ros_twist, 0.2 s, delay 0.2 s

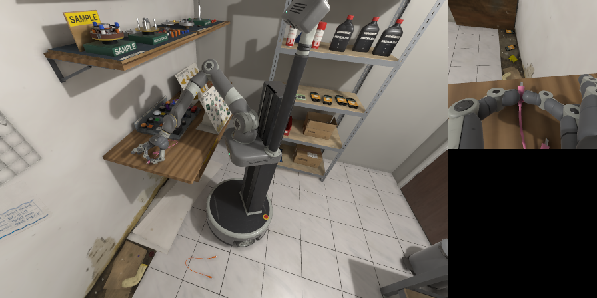R 638 -22 889, 58 48 -66, 75 -64 18, 4, tips 0 -17 158, 30 105 172, 0 11 160, -30 106 171. Base. Camera 379 812 1689, -18 -72 -67, -98 20 5

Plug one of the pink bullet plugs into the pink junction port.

twist: {linear: {x: -0.002, y: -0.002, z: 0.002}, angular: {x: 0.00, y: 0.00, z: 0.00}}
gripper: {position: 0.000}
thumb: {thumb_x: 0.000, thumb_y: 0.000, thumb_z: 0.000}
index: {index_x: 0.000, index_y: 0.000, index_z: 0.000}
middle: {middle_x: 0.000, middle_y: 0.000, middle_z: 0.000}
ring: {ring_x: 0.000, ring_y: 0.000, ring_z: 0.000}
cmd_vel: {linear: {x: 0.000, y: 0.000}, angular: {z: 0.00}}
